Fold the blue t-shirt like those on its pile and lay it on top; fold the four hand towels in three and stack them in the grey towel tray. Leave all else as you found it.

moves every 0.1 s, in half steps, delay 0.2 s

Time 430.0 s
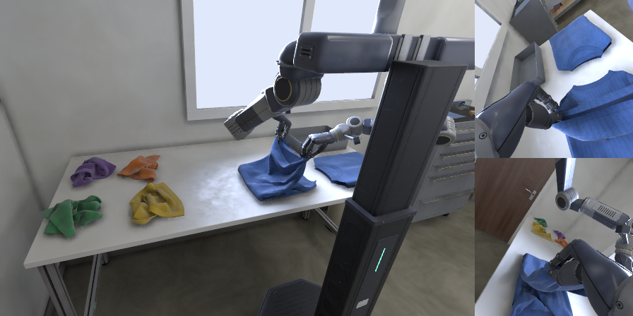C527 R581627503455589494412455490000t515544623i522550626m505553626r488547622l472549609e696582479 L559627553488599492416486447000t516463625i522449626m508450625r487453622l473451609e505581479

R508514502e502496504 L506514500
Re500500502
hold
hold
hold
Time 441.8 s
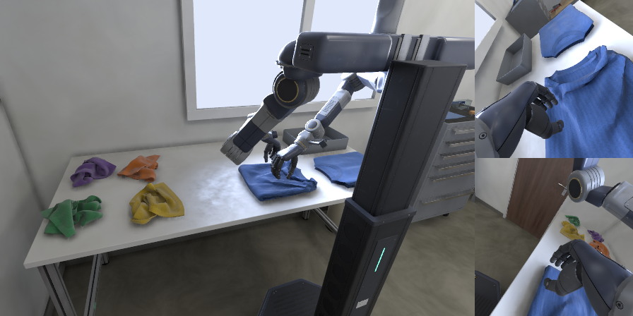C527 R548635479484596478411477461034t515522625i521571625m504571626r488572622l472574609e628547540 L545646537492600495416490447034t515478624i521429625m504429625r487428622l472426609e501595456

R455452413490466514500e486570480
R461458427496470510500e486570476
R465466447502476508500e488566474
R465474463506484504500e488566470
R466482479510490502500e487566466
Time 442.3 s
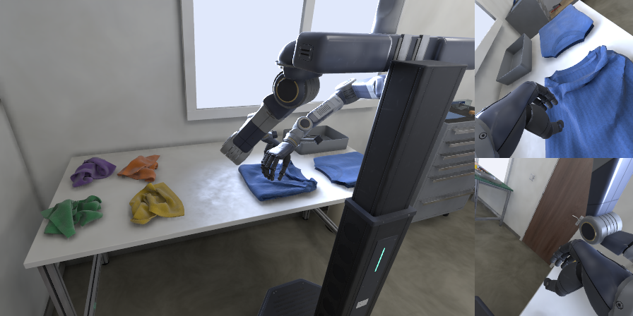C527 R536623458483593467428465440034t515522625i521572625m504571626r488572622l472574609e622562535 L545646537492600495416490447034t515478624i521429625m504429625r487428622l472426609e501595456

R466490495514498498500e489562464
R464498513516506494500e489558462
R466506527518514492500e491554460
R471512538518520490500e493550460
R475514546518526488500e495546460
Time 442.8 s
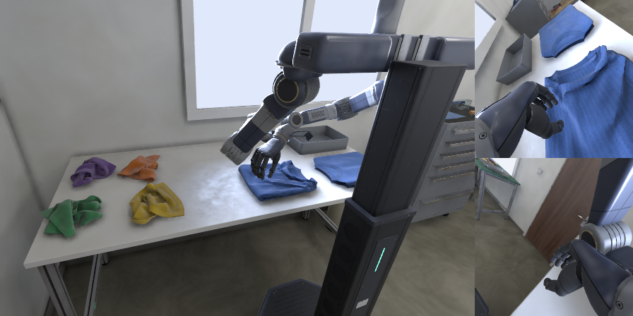C527 R526622459487597479426476437034t515522625i521572625m504571626r488572622l472574609e619579525 L545646537492600495416490447034t515478624i521429625m504429625r487428622l472426609e501595456

R481518554518530484500e495542460
R489522556516532484500e497538462
R495524556514532484500e499534464
R503522552512532484500e501528468
R507520546510530486500e502522472
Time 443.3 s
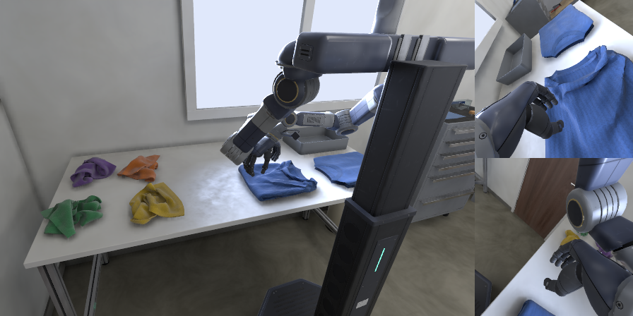C527 R522628475498600495409496458034t515522625i521572625m504571626r488572622l472574609e618590514 L545646537492600495416490447034t515478624i521429625m504429625r487428622l472426609e501595456

R509518540508524488500e502518478
R511514532508520490500e502514482
R508510522506514494500e502510488
R506506512504508496500e500504492
R504502504502504498500
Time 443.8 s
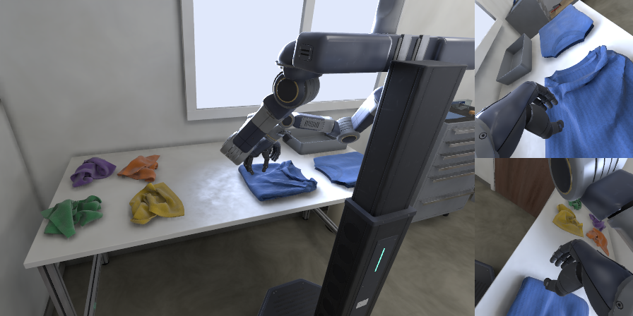C527 R524632485509600501403509479034t515522625i521572625m504571626r488572622l472574609e619595508 L545646537492600495416490447034t515478624i521429625m504429625r487428622l472426609e501595456

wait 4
R502498500
hold
hold
R504498500t500498500i500502500m500502500r500502500l500502500 L490494498500502500500t500502500i500497500m500497500r500497500l501497500
Rt500490500i500510500m500510500r500510500l500510500 L476490498502502498500t500510500i500490500m500490500r500490500l501490500
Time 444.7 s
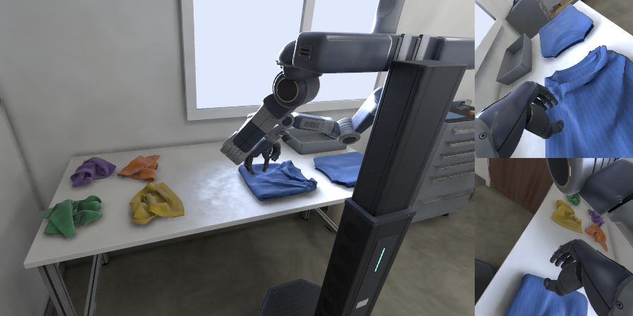C527 R524633486510600502402510481034t515522625i521572625m504571626r488572622l472574609e619595508 L545646537492600495416490447034t515478624i521429625m504429625r487428622l472426609e501595456

L462484499504502496500l500491500
L452480497504504494500
R502500500 L444478499504504494500i500498500r500498500
R502500500 L440478499504504494500
L440478497504504494500
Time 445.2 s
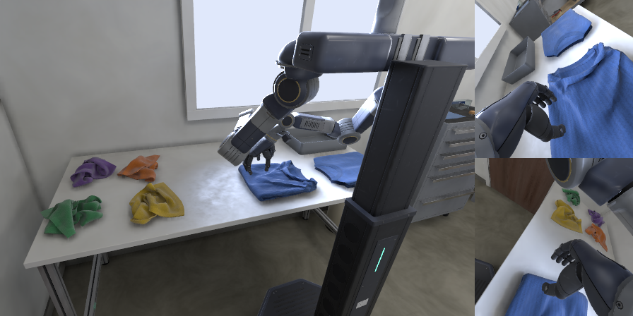C527 R524633487510600502402510481054t515512625i521581625m504581626r488582622l472584609e619595508 L534642537496600498414495449054t515487624i521419625m504419625r487419622l472417609e497594453

L440478497504504492500
L438476497504504492500e476484496
L440476497504504492500e476482498
L444478497504502492500e480484498
L448480497504500494500
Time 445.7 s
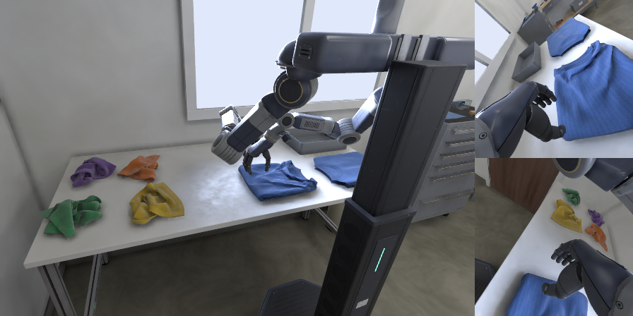C527 R524633487510599502402510481054t515512625i521581625m504581626r488582622l472584609e619595508 L516636537504600502412504452054t515488624i521419625m504419625r487418622l472417609e492591450

L460484499504502496500
L472488498502502496500
L486492498
hold
hold
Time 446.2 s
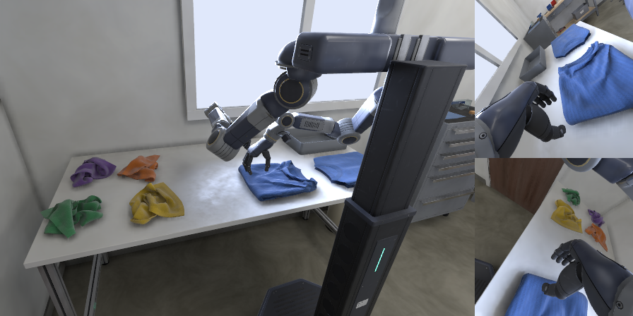C527 R524633487510600502402510481054t515512625i521581625m504581626r488582622l472584609e619595508 L506633537509600505412510453054t515488624i521419625m504419625r487418622l472417609e489588450

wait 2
L506500498
hold
L506498500
L504498500
hold
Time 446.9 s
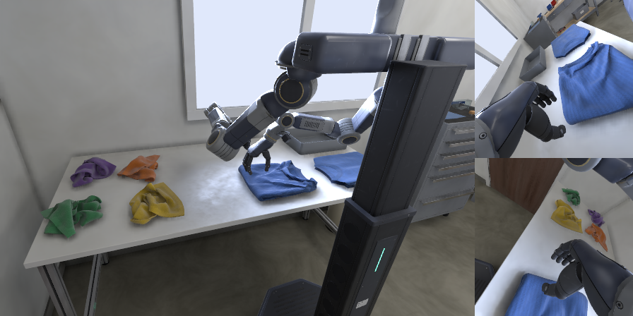C527 R524633487510599502402510481054t515512625i521581625m504581626r488582622l472584609e619595508 L507633537508600504412510453054t515488624i521419625m504419625r487418622l472417609e489588450

hold
R502502498 L502502498
R502512498e498512502 L502512498e500512502
R504528498e498528502 L504528498e500530502
R504542500e500540500 L504540498e500540502
R502550500e502544498 L502550500e502542502
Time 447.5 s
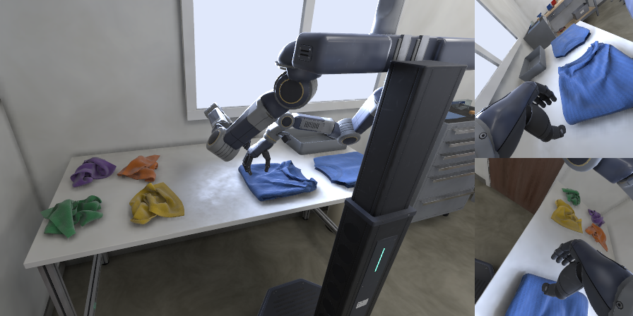C527 R524635486510600502402510481054t515512625i521581625m504581626r488582622l472584609e619598508 L507635537508600505412510453054t515488624i521419625m504419625r487418622l472417609e490591450

R502548500e500542498 L502548500e502542502
R504542498e500540500 L502540498e500540502
R504538498e498540500 L502536498e500538502
R502538498e498540500 L502538498e500538502
R502538498e498538500 L502538500e500538502
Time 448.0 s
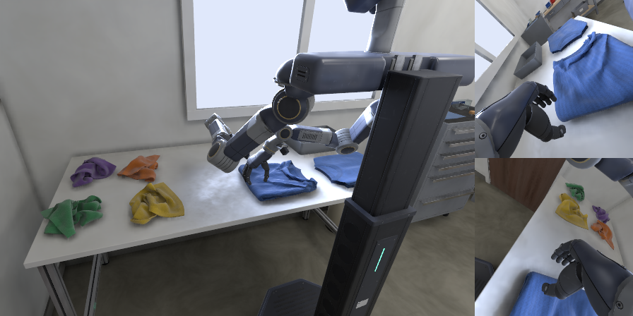C527 R524648487510599502402510481054t515512625i521581625m504581626r488582622l472584609e619610507 L507648537508600504412510453054t515488624i521419625m504419625r487418622l472417609e490603450

R502536498e498538502 L502536500e498538502
R502528498e496538504 L502528498e496538502
R502516500e496526504 L502516498e496528500
hold
hold
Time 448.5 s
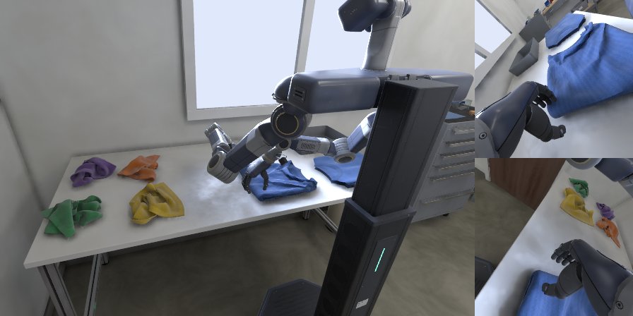C527 R524657487510599502402510481054t515512625i521581625m504581626r488582622l472584609e619620508 L507658537508600504412510453054t515488624i521419625m504419625r487418622l472417609e489613450

L504498498
hold
hold
R504508498 L504508500
R504516498 L506516502
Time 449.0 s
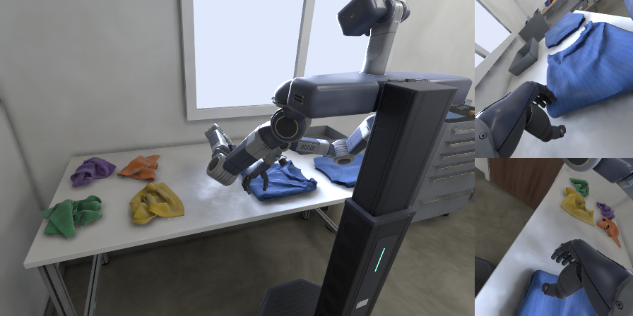C527 R524658487510600502402510481054t515512625i521581625m504581626r488582622l472584609e619620508 L507658537508600505412510453054t515488624i521419625m504419625r487418622l472417609e489613450

R506518498 L506518502
R506518498 L506516502
R504518498 L506516502
R504516500 L506516502
R504510500 L504510502
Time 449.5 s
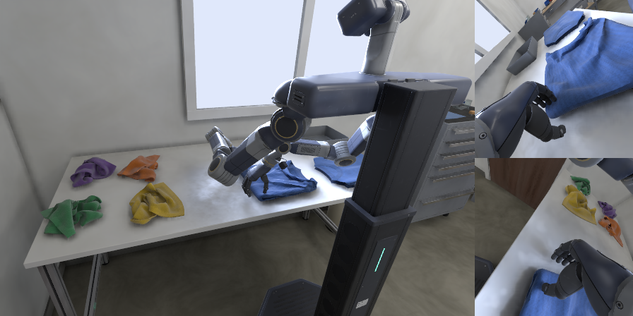C527 R525662487510599502402510481054t515512625i521581625m504581626r488582622l472584609e620622506 L508662538509600504412510453054t515488624i521419625m504419625r487418622l472417609e491614451

hold
Li500499500
R502500498
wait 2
L502500498
R502502500
R502506500t500500499 L502502498i500500501
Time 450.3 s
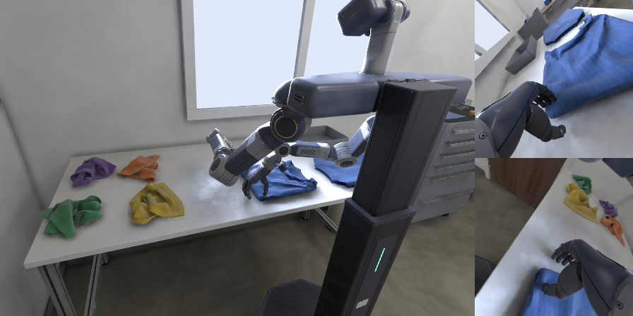C527 R525664487510599502402510481054t515512625i521581625m504581626r488582622l472584609e621622506 L508664538508600504412510453054t515488624i521419625m504419625r487418622l472417609e491614451

R504506498
R504504498 L504502500
R502502500500500500500 L504502500
R502502500t501500500
R502502498 L502502498i500500499
